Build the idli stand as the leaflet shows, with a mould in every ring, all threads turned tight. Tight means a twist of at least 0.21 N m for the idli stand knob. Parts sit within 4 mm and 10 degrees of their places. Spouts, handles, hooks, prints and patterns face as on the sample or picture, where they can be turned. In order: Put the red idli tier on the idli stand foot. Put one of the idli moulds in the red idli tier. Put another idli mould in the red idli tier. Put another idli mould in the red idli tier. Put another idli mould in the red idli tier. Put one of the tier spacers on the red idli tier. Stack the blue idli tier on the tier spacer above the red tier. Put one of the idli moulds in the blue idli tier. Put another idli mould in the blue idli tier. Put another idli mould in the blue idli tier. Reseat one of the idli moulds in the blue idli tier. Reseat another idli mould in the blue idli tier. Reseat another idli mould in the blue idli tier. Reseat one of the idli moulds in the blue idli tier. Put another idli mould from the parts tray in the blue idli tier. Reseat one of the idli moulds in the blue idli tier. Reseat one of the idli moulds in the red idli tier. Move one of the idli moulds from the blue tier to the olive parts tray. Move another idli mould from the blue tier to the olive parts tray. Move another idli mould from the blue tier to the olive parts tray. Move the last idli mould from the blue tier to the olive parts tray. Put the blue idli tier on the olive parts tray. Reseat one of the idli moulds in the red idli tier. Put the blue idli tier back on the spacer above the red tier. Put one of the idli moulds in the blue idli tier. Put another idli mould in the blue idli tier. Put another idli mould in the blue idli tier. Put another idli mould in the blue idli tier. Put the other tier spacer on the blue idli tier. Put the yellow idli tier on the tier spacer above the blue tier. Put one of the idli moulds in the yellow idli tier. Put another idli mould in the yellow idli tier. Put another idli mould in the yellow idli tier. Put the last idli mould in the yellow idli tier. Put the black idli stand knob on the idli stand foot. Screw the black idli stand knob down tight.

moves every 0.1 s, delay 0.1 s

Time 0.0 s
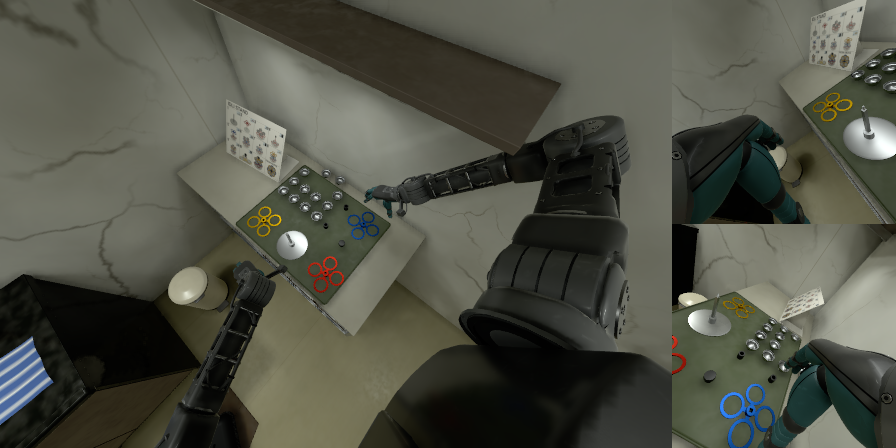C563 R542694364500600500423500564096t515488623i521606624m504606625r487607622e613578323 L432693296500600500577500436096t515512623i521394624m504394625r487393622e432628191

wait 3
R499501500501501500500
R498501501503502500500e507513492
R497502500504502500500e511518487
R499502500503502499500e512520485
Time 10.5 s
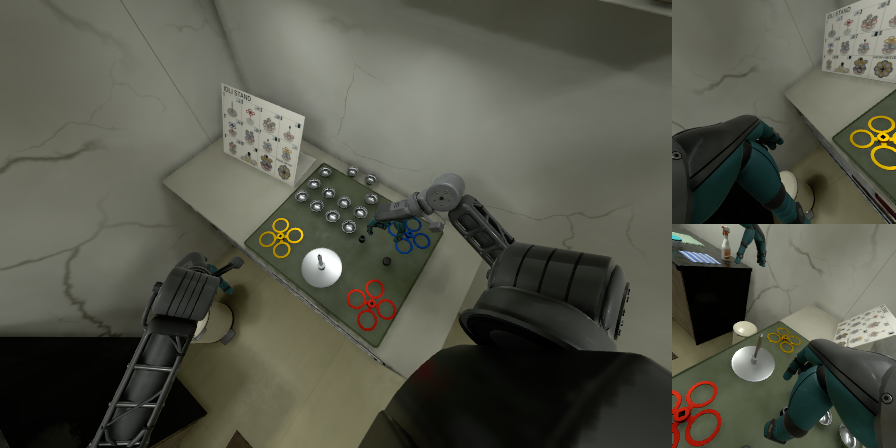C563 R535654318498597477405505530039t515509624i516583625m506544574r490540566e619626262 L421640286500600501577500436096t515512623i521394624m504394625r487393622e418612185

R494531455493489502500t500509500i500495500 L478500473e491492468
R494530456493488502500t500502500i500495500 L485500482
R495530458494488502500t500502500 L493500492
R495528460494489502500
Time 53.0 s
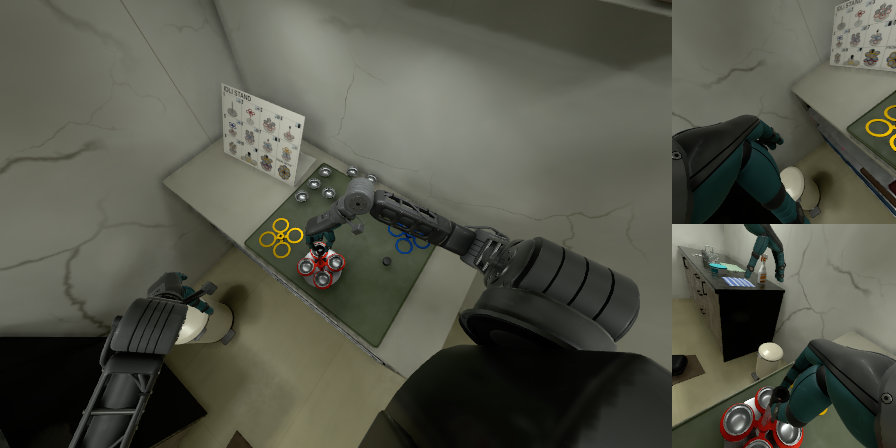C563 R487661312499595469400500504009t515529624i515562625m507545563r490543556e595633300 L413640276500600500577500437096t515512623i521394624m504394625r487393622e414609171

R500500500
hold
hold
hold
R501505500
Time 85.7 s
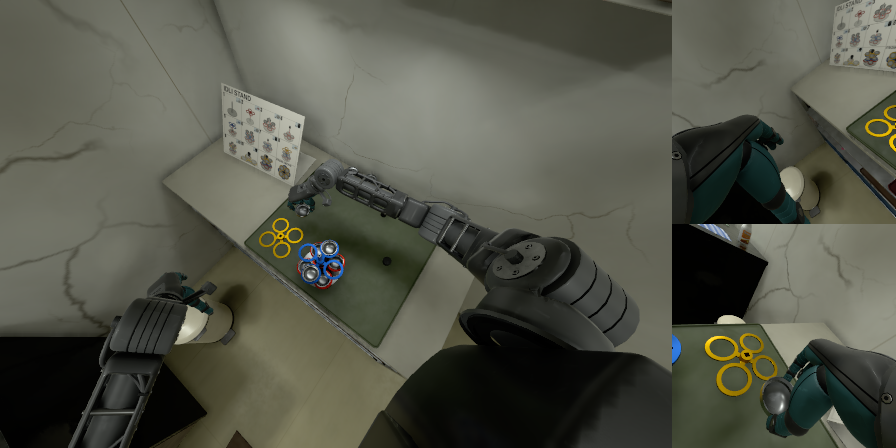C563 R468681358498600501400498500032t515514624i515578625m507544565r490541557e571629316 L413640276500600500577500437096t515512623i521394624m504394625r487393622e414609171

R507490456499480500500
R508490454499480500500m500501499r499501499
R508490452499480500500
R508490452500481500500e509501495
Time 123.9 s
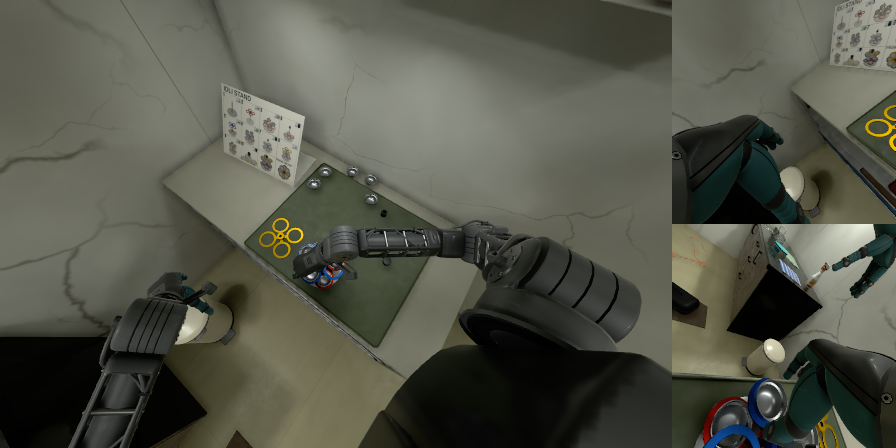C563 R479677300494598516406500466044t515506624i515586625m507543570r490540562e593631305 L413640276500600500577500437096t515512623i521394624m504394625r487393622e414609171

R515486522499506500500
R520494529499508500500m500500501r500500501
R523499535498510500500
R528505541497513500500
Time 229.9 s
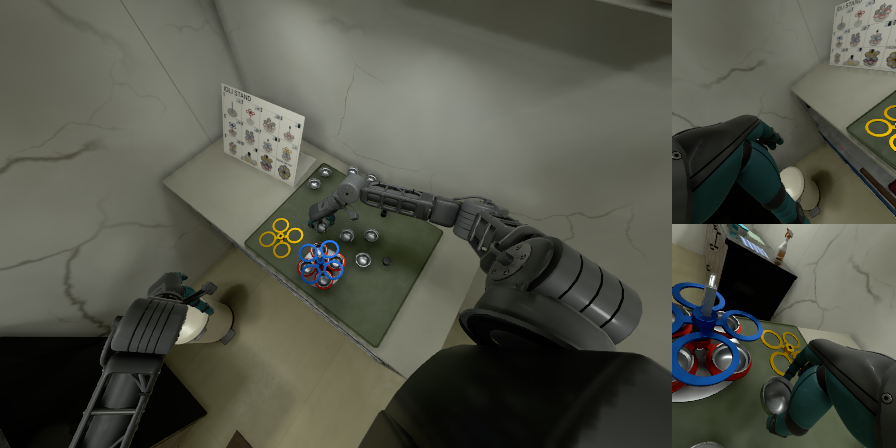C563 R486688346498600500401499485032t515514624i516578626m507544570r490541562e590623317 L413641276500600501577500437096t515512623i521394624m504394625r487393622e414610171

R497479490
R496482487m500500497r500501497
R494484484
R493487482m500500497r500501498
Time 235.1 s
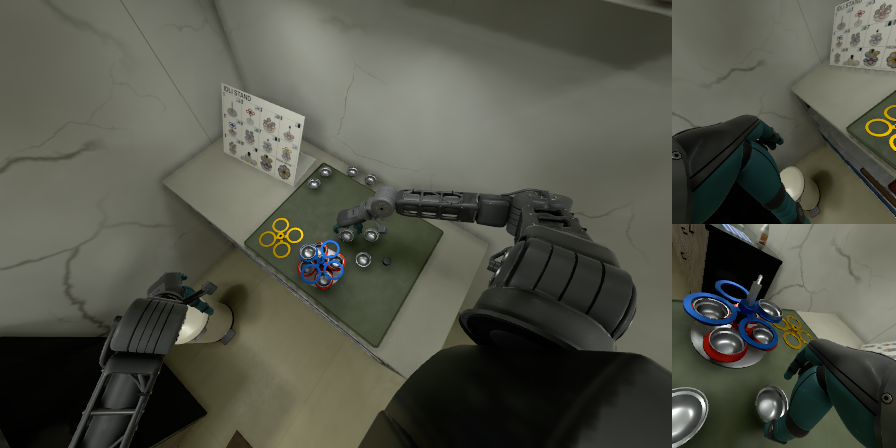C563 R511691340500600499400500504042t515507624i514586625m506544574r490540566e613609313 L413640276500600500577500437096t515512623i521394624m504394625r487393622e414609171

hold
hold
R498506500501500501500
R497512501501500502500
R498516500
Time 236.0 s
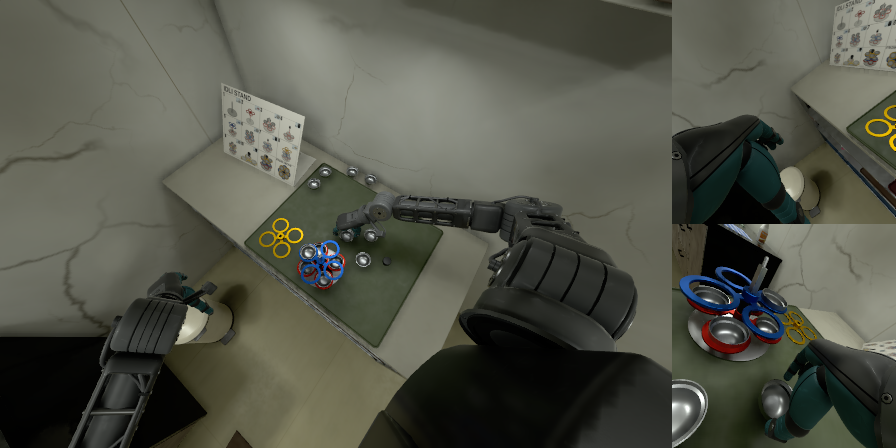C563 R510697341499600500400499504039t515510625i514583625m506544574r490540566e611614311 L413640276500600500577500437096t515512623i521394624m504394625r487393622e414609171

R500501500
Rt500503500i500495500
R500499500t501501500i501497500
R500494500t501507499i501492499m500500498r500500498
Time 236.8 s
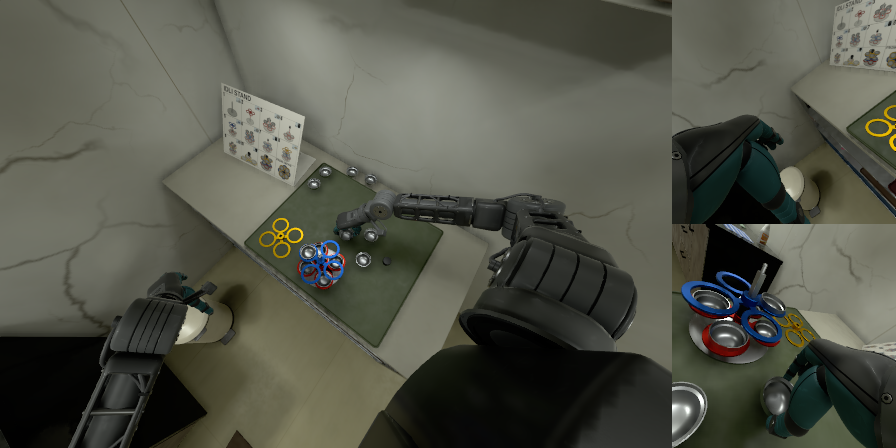C563 R510694340499600500400499502032t515514624i515578625m506544572r490541563e612611312 L413640276500600500577500437096t515512623i521394624m504394625r487393622e414609171

R498475493499490500500t501517498i502483497m500500497
R497477490499489500500m500500497r500501497
R496479488500489500500
R494481485500489500500i502484497m500500497r500501497
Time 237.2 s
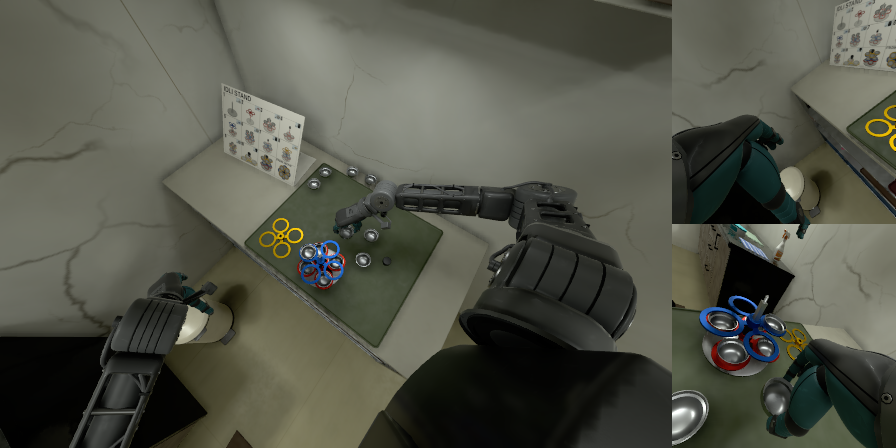C563 R509684338499600500401499489032t515513624i515577626m506544568r490541560e613605316 L413641276500600500577500437096t515512623i521394624m504394625r487393622e414610171

R494484482500488500500
R493487480499488500500m500500497r500501498
R493489478500487500500
R492491475500487500500
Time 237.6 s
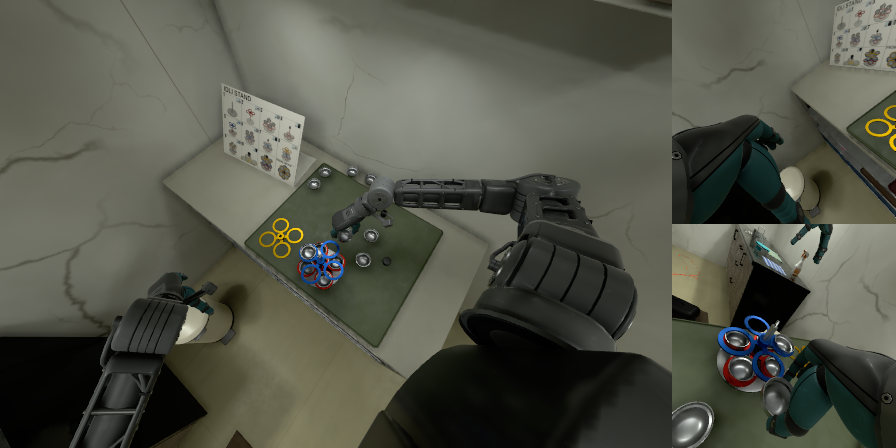C563 R507677331499600500404499473032t515513624i515577626m506544565r490542557e612602319 L413641276500600500577500437096t515512623i521394624m504394625r487393622e414610171

R491493472500485500500m500501499r500501499
R489495468499484500500
R487497464499482500500
R487498460499482500500
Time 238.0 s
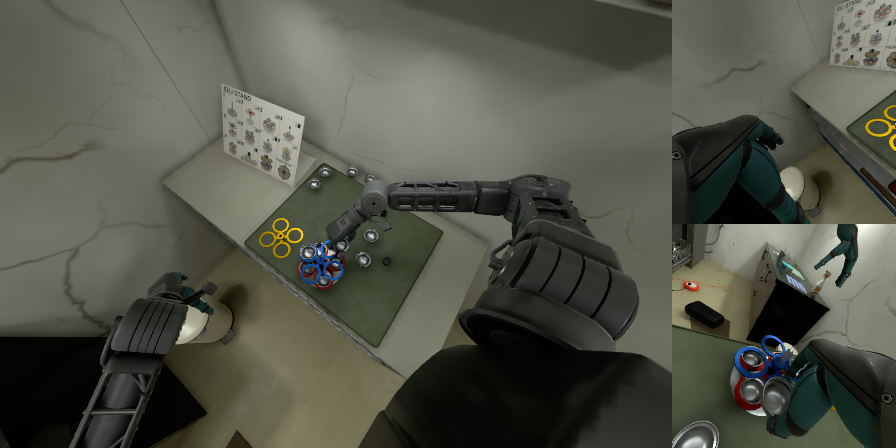C563 R503674320499600500411499454032t515513624i515577626m506544563r490543556e610605320 L413641276500600500577500437096t515512623i521394624m504394625r487393622e414610171

R487500461500483500500
R490502468500487500500
R493505478500492500500
R497504488499496500500
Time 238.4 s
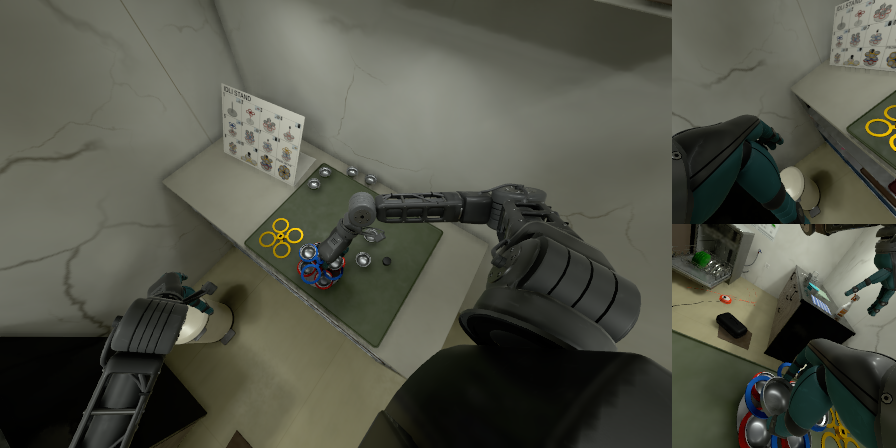C563 R498674305499600499424498435032t515513624i515577626m506545563r490543556e603612319 L413641276500600500577500437096t515512623i521394624m504394625r487393622e414610171

hold
hold
hold
R500500500
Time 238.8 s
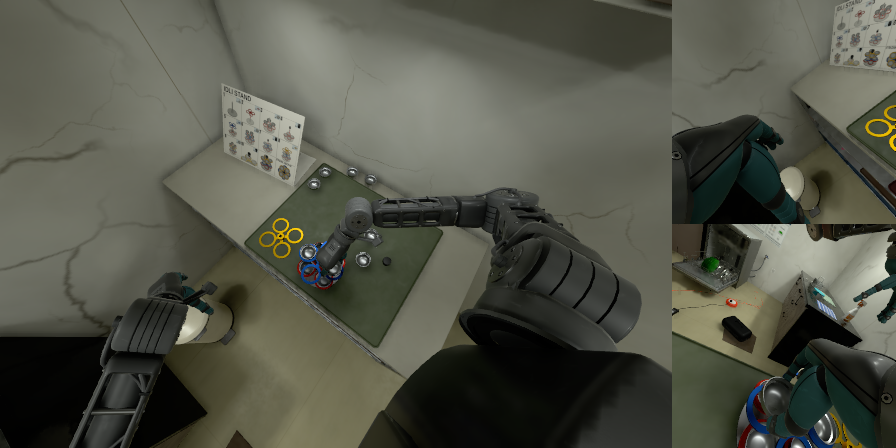C563 R498675302499600498426498432032t515513624i515577626m506545563r490543556e602614318 L413641276500600500577500437096t515512623i521394624m504394625r487393622e414610171

R500501500
R500509500t502517498
R501517501501500500500
R501519500
R500514500t502513498i501488498
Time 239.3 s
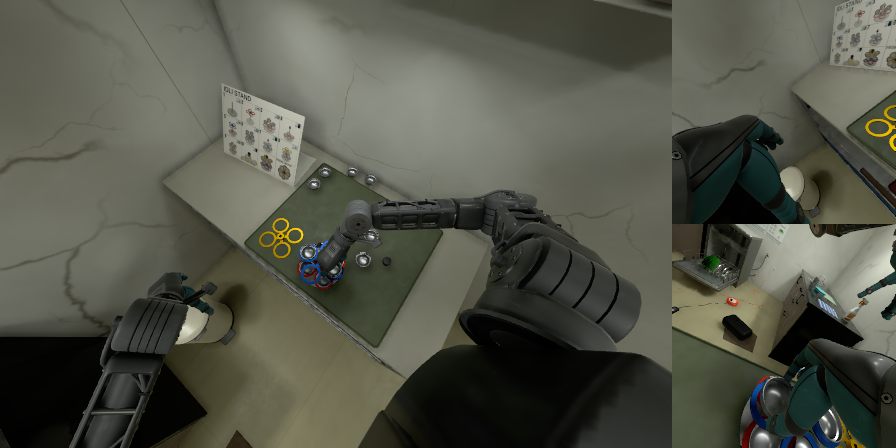C563 R498679302499600499426498432033t515513624i515577625m506545563r490543556e602615317 L413641276500600500577500437096t515512623i521394624m504394625r487393622e414610171

R500509500t500505500i500496500
R500504500t499499500i500501500
Rt499497500i500503500
Rt500495500i501505500
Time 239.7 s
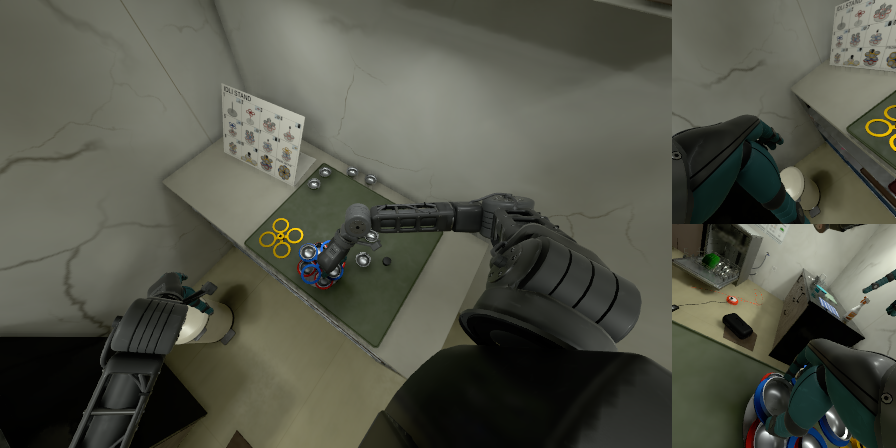C563 R498682302499600499426498432035t515512624i515579626m506545563r490543556e601617316 L413641276500600500577500437096t515512623i521394624m504394625r487393622e414610171

Rt500494500i500507500m500499505r500498504
Rt500496500i500505500m500498507r500497506
Rt500499500m500498507r500497507
Rt500502500m500500506r500499506
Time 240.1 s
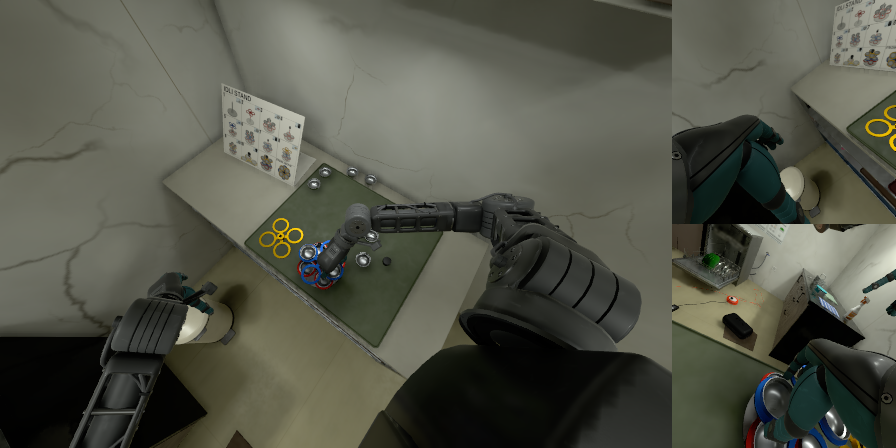C563 R498682302499600499426498432043t515507624i515585626m506543568r490541560e601617316 L413641276500600500577500437096t515512623i521394624m504394625r487393622e414610171

R500496500t500501500i500501500m500501504
R500489500499501500500m500501503
R502484502498502499500r500500501
R505484504498503498500
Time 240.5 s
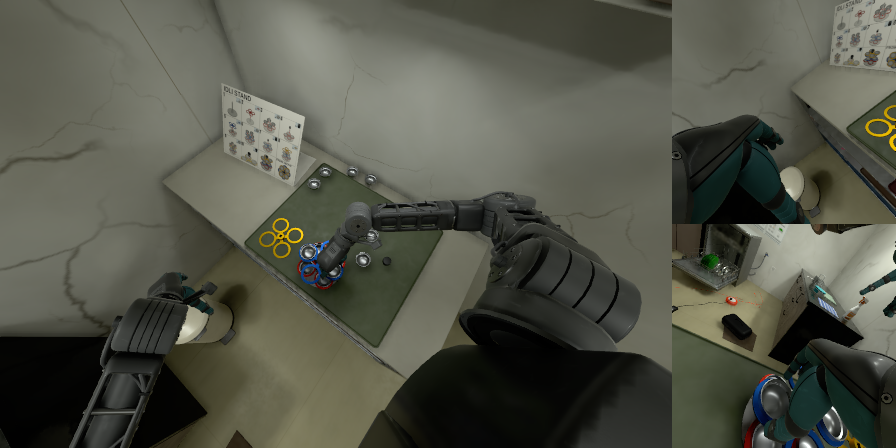C563 R498680302499600498426498433042t515508624i515586626m506543574r490540565e602616317 L413641276500600500577500437096t515512623i521394624m504394625r487393622e414610171

R510487506497504498500
R515491508496504498500
R520495511495506497500
R525499514494508496500
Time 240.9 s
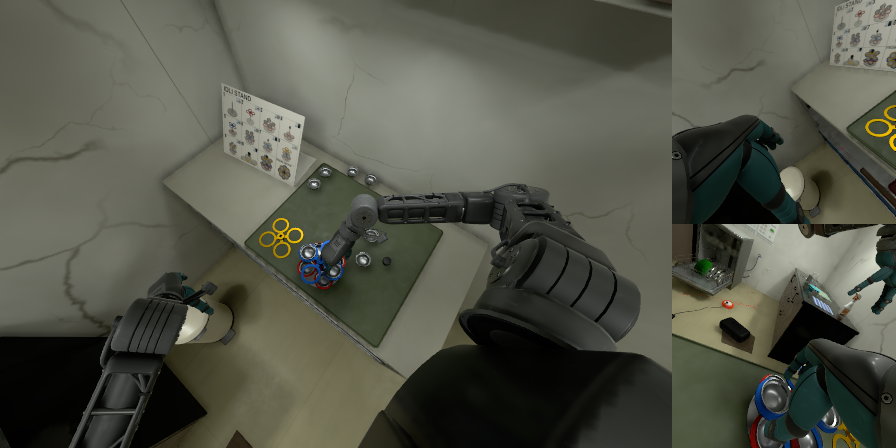C563 R503675305502600494422497437042t515508624i515586626m506543574r490540566e605611319 L413641276500600501577500437096t515512623i521394624m504394625r487393622e414610171

R528503515493509495500
R529506516493510495500
R526508515493509495500
R524510514494509496500
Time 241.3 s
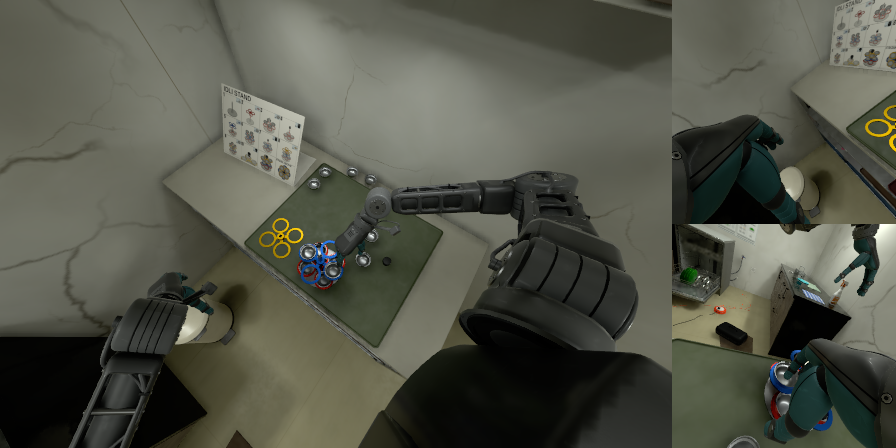C563 R514676310507599484415497448042t515508624i515586626m506543574r490540566e612601320 L413641276500600501577500437096t515512623i521394624m504394625r487393622e414610171

R521513512494508496500
R518515510495507496500
R514517507495506496500
R511519506495506497500
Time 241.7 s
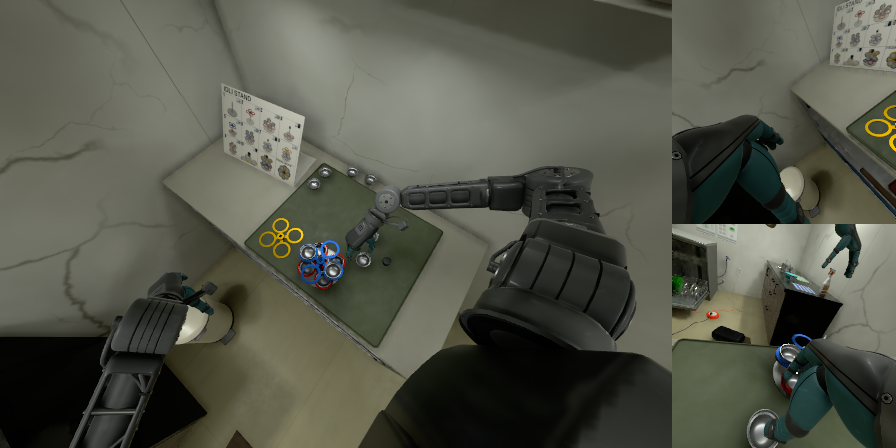C563 R522681315510596475409499458042t515508624i515586626m506543574r490540566e615597319 L413641276500600501577500437096t515512623i521394624m504394625r487393622e414610171

R509521505496506497500
R506523504496505497500
R503519502497504498500
R501511500
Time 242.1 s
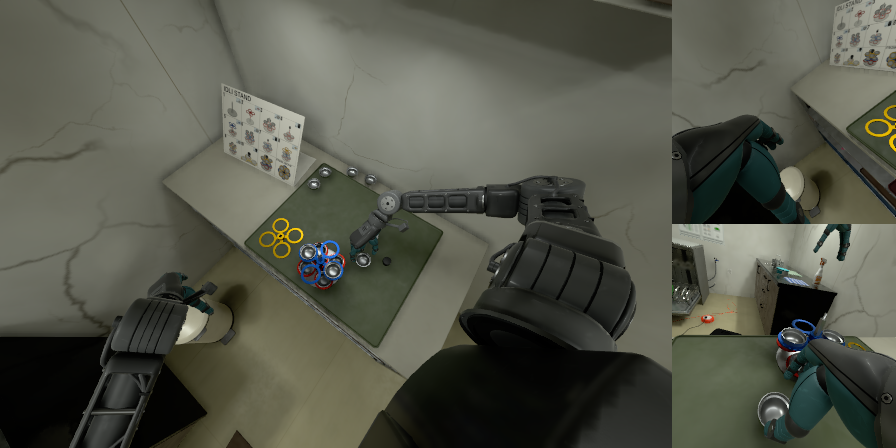C563 R525690316512594469406500465042t515508624i515586626m506543574r490540566e615602317 L413641276500600500577500437096t515512623i521394624m504394625r487393622e414610171

hold
hold
hold
R499506501
R499512501499500501500
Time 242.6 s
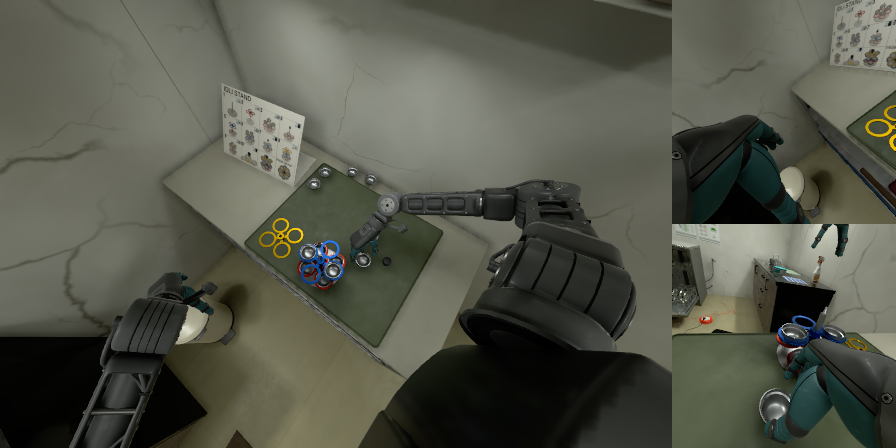C563 R525691316512594468406500466042t515508624i515586626m506543574r490540566e614604316 L413641276500600500577500437096t515512623i521394624m504394625r487393622e414610171

R498515500499500502500
R499514500t500504500i500496500
R500510501
R500506501t500504500i500496500
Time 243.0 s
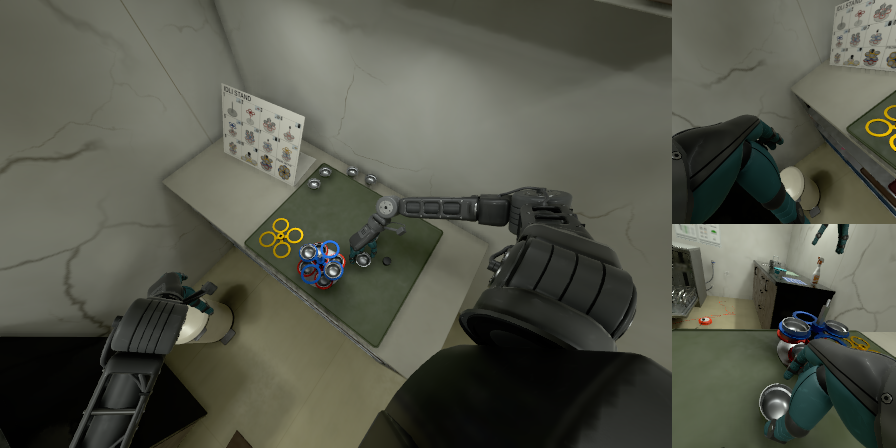C563 R525697316510594467406498466041t515508624i515585626m506543574r490540566e613609314 L413641276500600500577500437096t515512623i521394624m504394625r487393622e414610171

R501503500t500504500i500496500
Ri500496500
Rt500503500i500495500
R500499500t500501500i500497500
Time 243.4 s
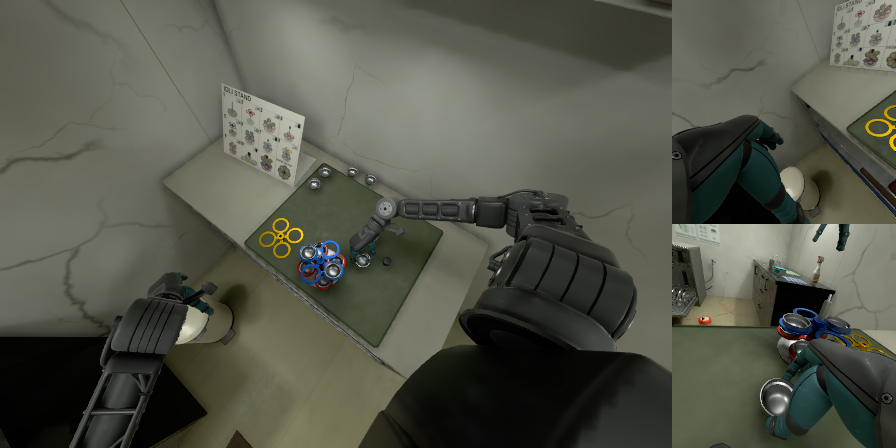C563 R525698317510594467406498466035t515513624i515581626m506543574r490540566e612610313 L413641276500600500577500437096t515512623i521394624m504394625r487393622e414610171

R500494500t501508499i501492499m500500498r500500499
R500487500500501500500t501514498i501487498m500500497r500500497
R499478501500504500500t501516498i501485498m500500497
R498473501500508500500t500517498i501483498m500500497r500500497
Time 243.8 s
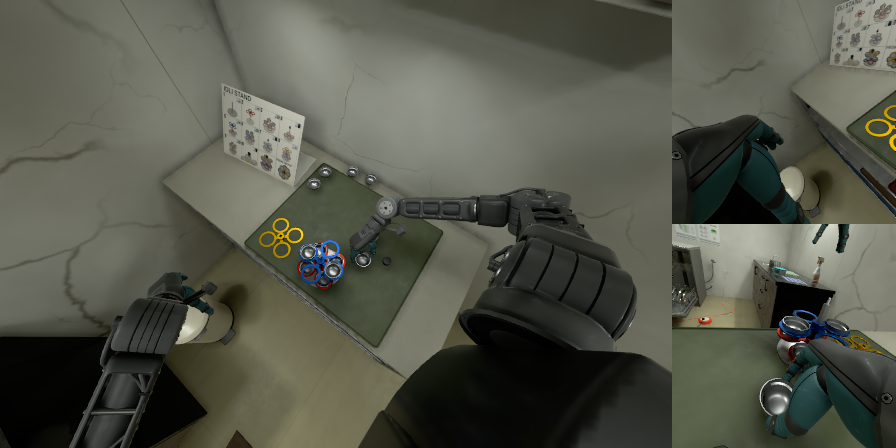C563 R525696317510594467406498466033t515514624i515579625m506544572r490540564e613608314 L413641276500600500577500437096t515512623i521394624m504394625r487393622e414610171

R496472501500509500500m500500497r500500497
R494474501500510500500i502483497m500500497
R491476502500510500500t501517498m500500497r500501497
R489478502500510500500
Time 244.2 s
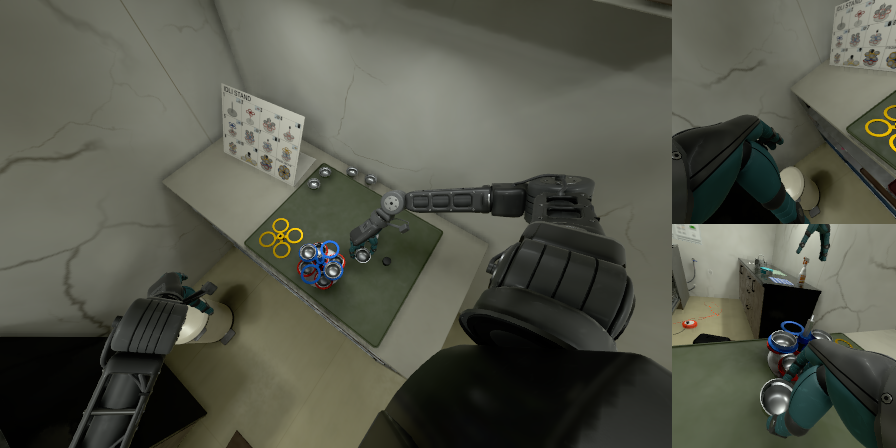C563 R523685317506594467403498477032t515514624i515578626m507544568r490540561e617598317 L413641276500600501577500437096t515512623i521394624m504394625r487393622e414610171

R487481503500510500500m500500497r500501497
R485484503500510500500
R482487503499510501500
R479490504500510501500i501485497m500501498r500501499
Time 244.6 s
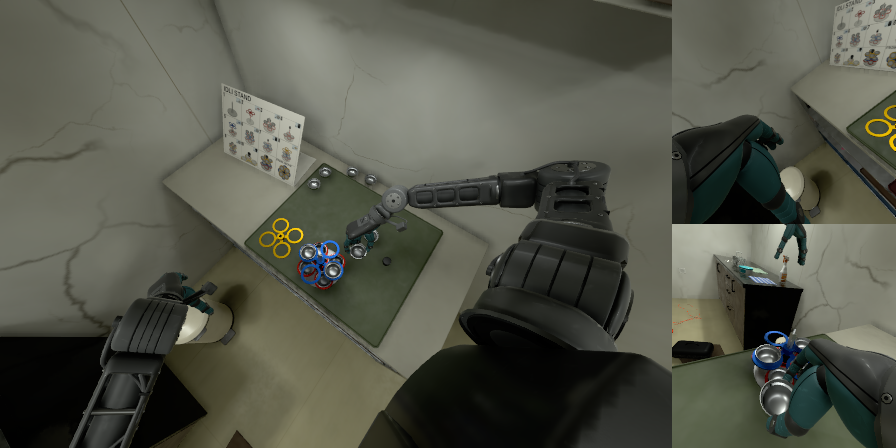C563 R518677318502594466400499491032t515513624i515577625m507544565r490541557e618592319 L413641276500600500577500437096t515512623i521394624m504394625r487393622e414610171

R475493504500511500500
R471495505500513500500
R466497506500514500500
R463499506500514500500
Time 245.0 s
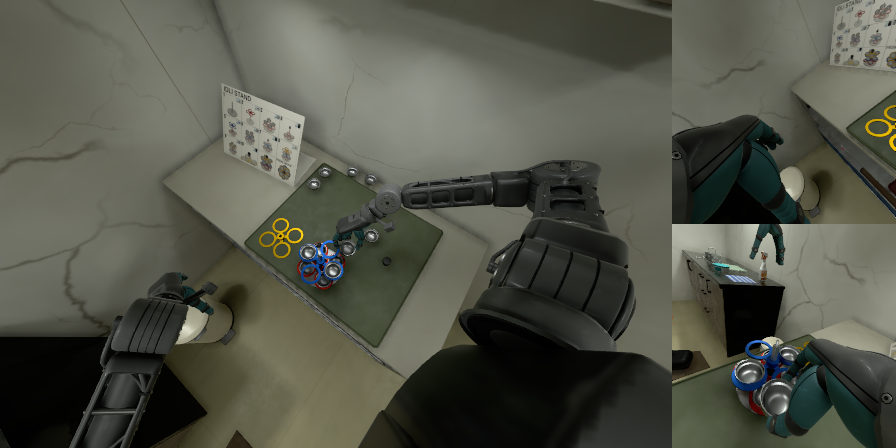C563 R508674320496594466400498507033t515514624i515578625m507545563r490542556e615595321 L413641276500600500577500437096t515512623i521394624m504394625r487393622e414610171

R468502506500511500500
R477504504500508501500
R489504502
R496502500500502500500
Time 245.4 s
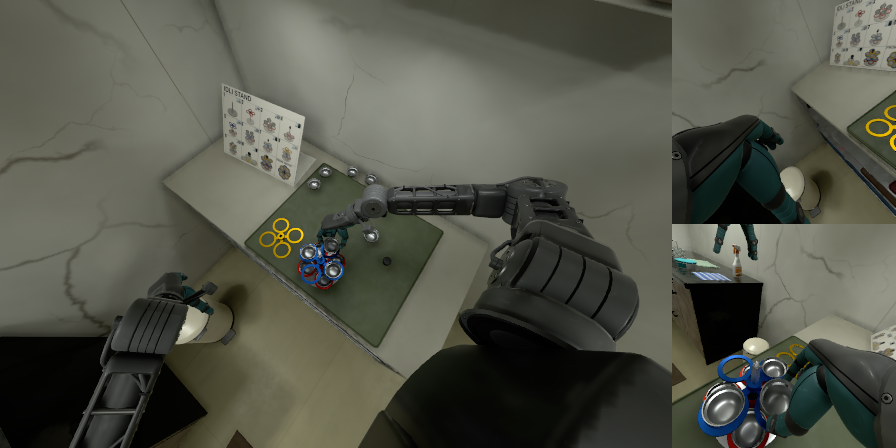C563 R495675322491594467402498522032t515514624i515578625m507545563r490542556e609606319 L413641276500600500577500437096t515512623i521394624m504394625r487393622e414610171

hold
hold
hold
R502505500
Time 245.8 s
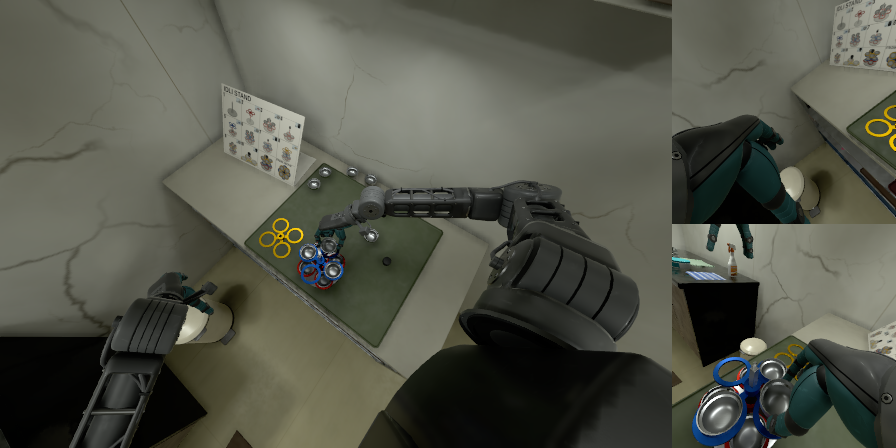C563 R494675322490594467403498524032t515514624i515578625m507545563r490542556e609608318 L413641276500600500577500437096t515512623i521394624m504394625r487393622e414610171

R503510500
R503513500
R501513500
R500512500
